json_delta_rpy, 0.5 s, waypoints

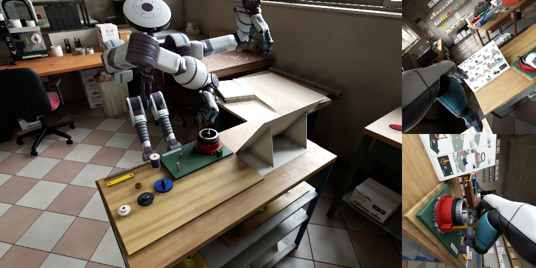R 597 62 133, 17 -74 -65, 98 7 17, 0, tips 25 44 133, 29 67 135, 9 56 78. L 477 483 424, 0 0 -100, -100 0 0, 119, tips 21 14 152, 30 -130 154, 6 -130 154. Base. Camera 1467 -424 746, -72 41 -56, 49 87 0

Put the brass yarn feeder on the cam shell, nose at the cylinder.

{"right": {"position": {"x": -1.4, "y": 3.4, "z": -4.5}, "rotation": {"roll": 0.5, "pitch": 1.4, "yaw": -0.3}, "thumb": {"thumb_x": 1.5, "thumb_y": 8.0, "thumb_z": -3.6}, "index": {"index_x": 0.4, "index_y": -7.2, "index_z": -4.6}, "middle": {"middle_x": 0.0, "middle_y": -0.6, "middle_z": 0.2}}, "left": {"position": {"x": -0.1, "y": 0.1, "z": -0.3}}, "base": {"forward": 0.1, "left": 0.0, "turn_left": 0.0}}
